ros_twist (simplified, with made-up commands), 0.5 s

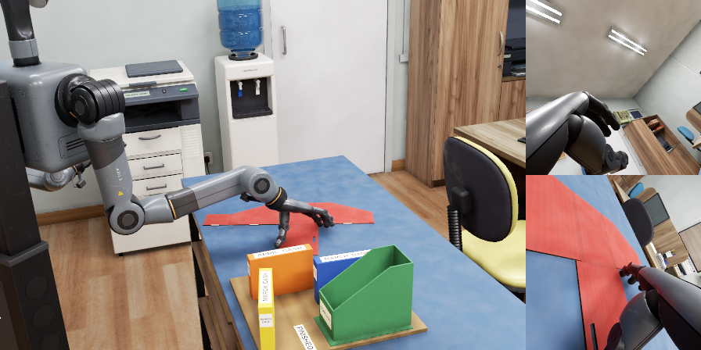R 431 -542 -2, -7 -30 -95, 95 -31 3, 96, tips 16 -37 106, 32 130 106, 6 131 108, -20 131 104. L 414 147 153, 91 -22 -35, -34 7 -94, 33, tips 17 -22 124, 26 -71 125, 6 -72 124, -15 -72 121. Base. Camera -805 -1327 765, 75 55 -36, 57 -82 -6

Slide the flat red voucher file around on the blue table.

right_twist: {linear: {x: -0.034, y: 0.040, z: 0.000}, angular: {x: 0.00, y: -0.01, z: 0.65}}
right_gripper: {position: 0.096}
right_thumb: {thumb_x: 0.000, thumb_y: 0.000, thumb_z: 0.000}
right_index: {index_x: 0.000, index_y: 0.000, index_z: 0.000}
right_middle: {middle_x: 0.000, middle_y: 0.000, middle_z: 0.000}
right_ring: {ring_x: 0.000, ring_y: 0.000, ring_z: 0.000}
left_twist: {linear: {x: 0.000, y: 0.000, z: 0.000}, angular: {x: 0.00, y: 0.00, z: 0.00}}
left_gripper: {position: 0.033}
left_thumb: {thumb_x: 0.000, thumb_y: 0.000, thumb_z: 0.000}
left_index: {index_x: 0.000, index_y: 0.000, index_z: 0.000}
left_middle: {middle_x: 0.000, middle_y: 0.000, middle_z: 0.000}
left_ring: {ring_x: 0.000, ring_y: 0.000, ring_z: 0.000}
cmd_vel: {linear: {x: 0.000, y: 0.000}, angular: {z: 0.000}}
